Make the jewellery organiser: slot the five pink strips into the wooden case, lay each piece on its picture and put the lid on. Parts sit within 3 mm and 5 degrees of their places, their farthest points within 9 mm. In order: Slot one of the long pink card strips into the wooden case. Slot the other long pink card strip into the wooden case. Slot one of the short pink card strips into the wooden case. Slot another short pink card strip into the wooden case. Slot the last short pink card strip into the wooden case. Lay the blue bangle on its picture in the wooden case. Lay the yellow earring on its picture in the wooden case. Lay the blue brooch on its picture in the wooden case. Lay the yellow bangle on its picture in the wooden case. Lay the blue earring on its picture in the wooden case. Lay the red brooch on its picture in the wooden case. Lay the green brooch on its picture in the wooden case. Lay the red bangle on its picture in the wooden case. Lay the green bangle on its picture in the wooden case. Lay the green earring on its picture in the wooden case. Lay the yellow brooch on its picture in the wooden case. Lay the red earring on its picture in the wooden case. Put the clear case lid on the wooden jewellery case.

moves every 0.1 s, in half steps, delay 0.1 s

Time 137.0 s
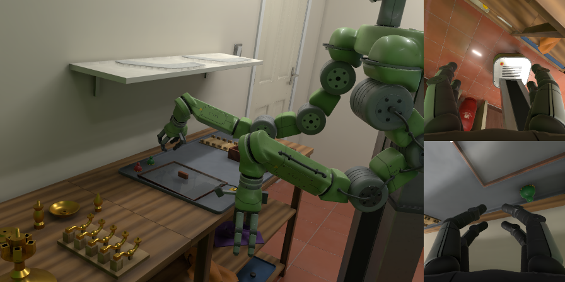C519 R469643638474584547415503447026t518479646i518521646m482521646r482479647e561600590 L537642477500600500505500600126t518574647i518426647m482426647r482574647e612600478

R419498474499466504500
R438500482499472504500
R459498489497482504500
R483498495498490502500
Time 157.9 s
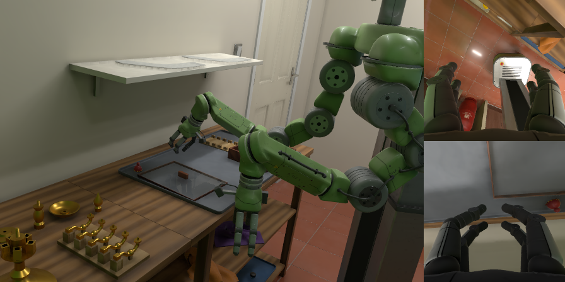C519 R480642634462587531437500422026t518479647i518521647m482521646r482479647e575610590 L537642477500600500505500600126t518574647i518426647m482426647r482574647e611600478

R404498443501486504500
R404498443501486504500
R404498443501486504500
R408498446501486504500
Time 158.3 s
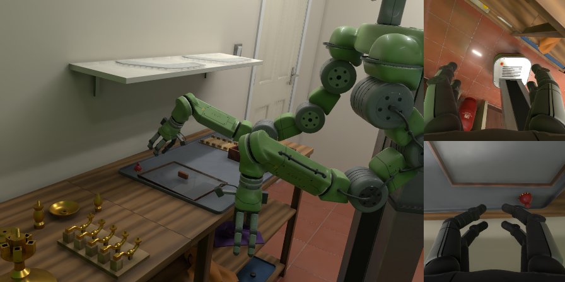C519 R460643622457586529444501417026t518479647i518521647m482521646r482479647e562604588 L537642477500600500505500600126t518574647i518426647m482426647r482574647e612600478

R415498449501488504500
R436498461501490504500
R458496475
R481498491500496502500
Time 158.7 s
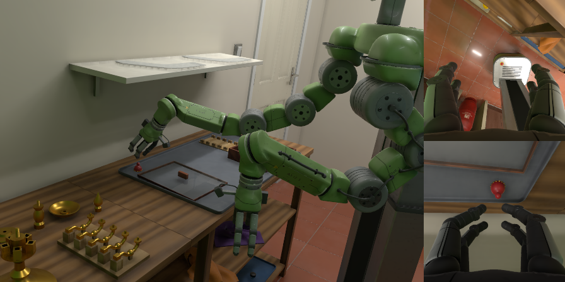C519 R443643612454584527451501413026t518479647i518521647m482521646r482479647e550594585 L537642477500600500505500600126t518574647i518426647m482426647r482574647e612600478

hold
hold
hold
R502498500
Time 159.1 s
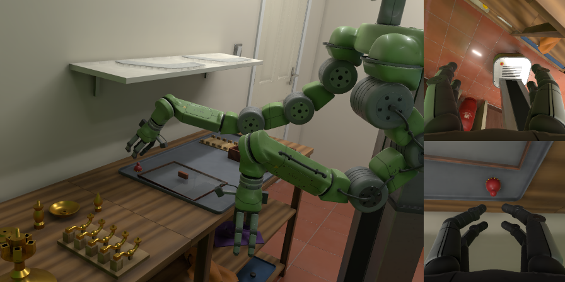C519 R442643611453584526452500412026t518479647i518521647m482521646r482479647e548592585 L537642477500600500505500600126t518574647i518426647m482426647r482574647e612600478

hold
R502508498
R504522499
R504534499
R502534500502500502500
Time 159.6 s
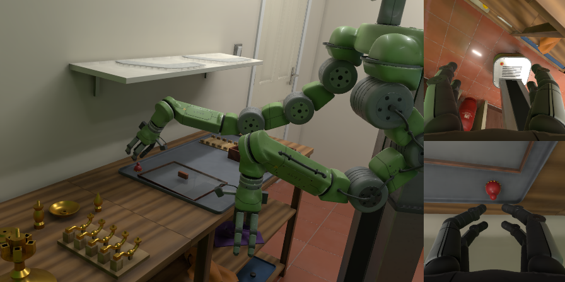C519 R442646611453584526452500412026t518479647i518521647m482521646r482479647e548593585 L537642477500600500505500600126t518574647i518426647m482426647r482574647e612600478

R502526500t500506500i500495500m500495500r500505500
R502514498i500490500m500490500
R504506499t500506500i500495500m500495500r500505500
R502502498t500506500i500495500m500495500r500505500
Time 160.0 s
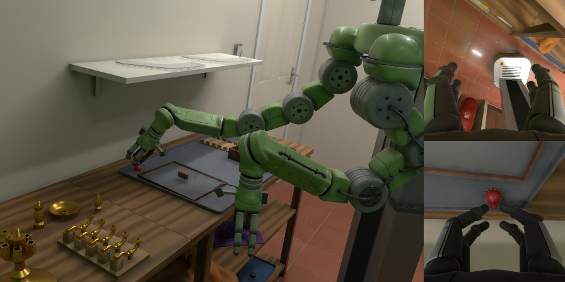C519 R442651611452584526452500412016t518484647i518515647m482515647r482483647e548594585 L537642477500600500505500600126t518574647i518426647m482426647r482574647e612600478

R502500500i500497500m500497500r500505500
Rt500503499i500496499m500496499r500504499
Rt500505497i500490496m500492497r500507497
Rt500508496i500486494m500488495r500511495
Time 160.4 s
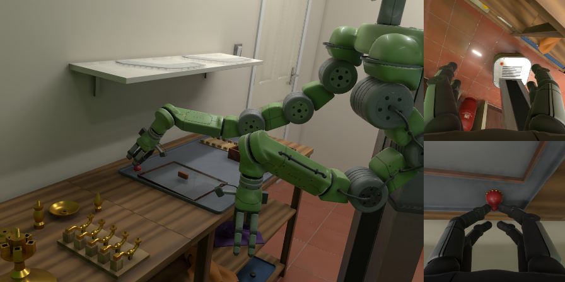C519 R442651611452584526452500412010t518487647i518514647m482511646r482488646e548594585 L537642477500600500505500600126t518574647i518426647m482426647r482574647e612600478

Ri500486494
Rt500509497m500492497r500507497
Rt500509496
R504496501
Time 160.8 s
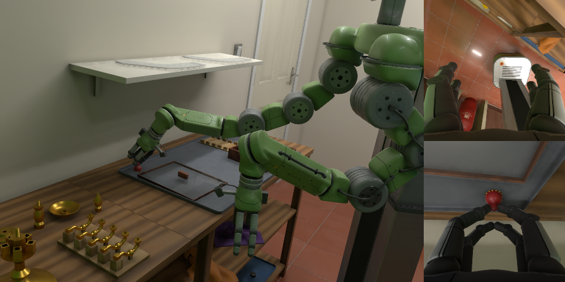C519 R442651611452584526452500412008t518488646i518512646m482505644r482493644e548594585 L537642477500600500505500600126t518574647i518426647m482426647r482574647e612600478

hold
hold
hold
R502476498
R506452501
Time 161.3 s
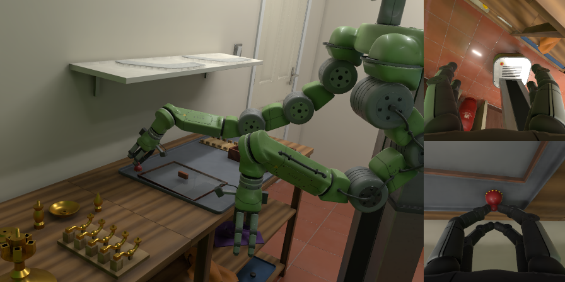C519 R442651611452584526452500412008t518488646i518512646m482505644r482493644e549594585 L537642477500600500505500600126t518574647i518426647m482426647r482574647e612600478

R520430512500504500500
R542428527498510498500
R565448545498516498500
R585476559498520498500
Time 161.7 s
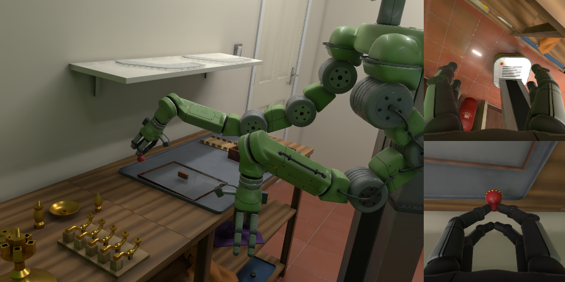C519 R446639614453584527449500414008t518488646i518512646m482505644r482493644e551595586 L537642477500600500505500600126t518574647i518426647m482426647r482574647e612600478

R595496564498522498500
R594500566500522498500
R596502567500522498500
R596500567498522498500
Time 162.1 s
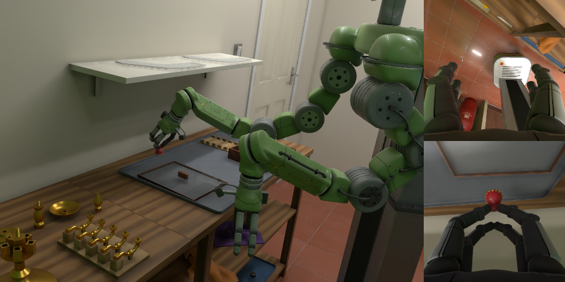C519 R463636626458584533438499422008t518488646i518512646m482505644r482493644e563603589 L537642477500600500505500600126t518574647i518426647m482426647r482574647e612600478

R596500567498524498500
R595500564498524498500
R596502567499524496500
R594500566499522496500
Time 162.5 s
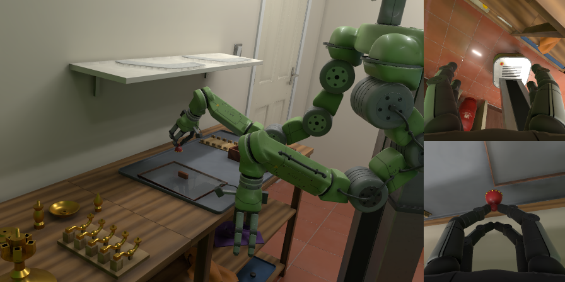C519 R482636640464585538427499432008t518488646i518512646m482505644r482493644e574608591 L537642477500600500505500600126t518574647i518426647m482426647r482574647e611600478

R594500566500522498500
R597502565500522498500
R596500567498524498500
R594500566498524498500
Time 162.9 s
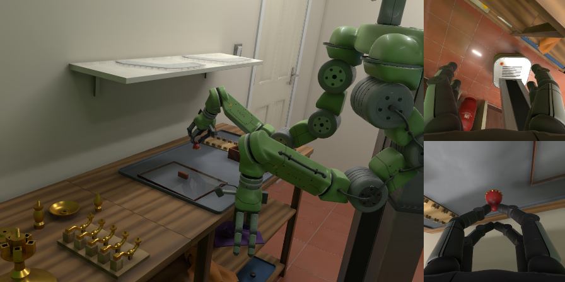C519 R502636653471586542417499444008t518488646i518512646m482505644r482493644e583612593 L537642477500600500505500600126t518574647i518426647m482426647r482574647e611600478

R595500564498524498500
R595500564498522498500
R595498564498522498500
R595498564498522498500
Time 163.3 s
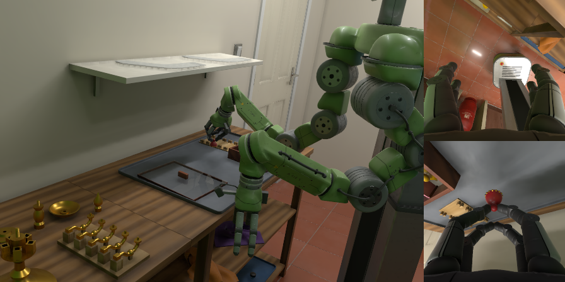C519 R521637667479587545409499458008t518488646i518512646m482505644r482493644e590613595 L537642477500600500505500600126t518574647i518426647m482426647r482574647e611600478

R593498564498522498500
R593498564498522498500
R593498564500524500500
R595498564500524500500
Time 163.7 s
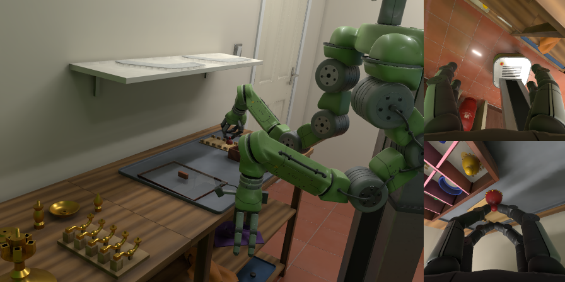C519 R540637681486588546404499472008t518488646i518512646m482505644r482493644e594613599 L537642477500600500505500600126t518574647i518426647m482426647r482574647e611600478

R595498564498522498500
R595498564498522498500
R593498564498522500500
R593498562500522500500t500508497i500486494
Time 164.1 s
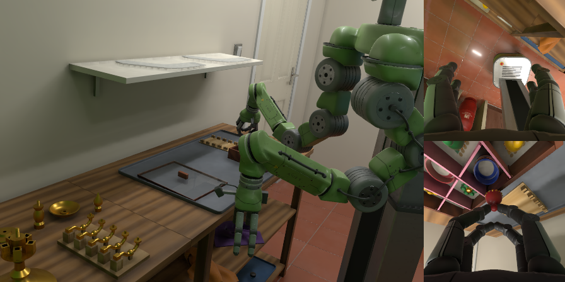C519 R559637694494588546401499488008t518488646i518512646m482505644r482493644e598612604 L537642477500600500505500600126t518574647i518426647m482426647r482574647e611600478

R589498562500520500500
R582498554498520498500
R562496541498516498500
R542498527500510500500
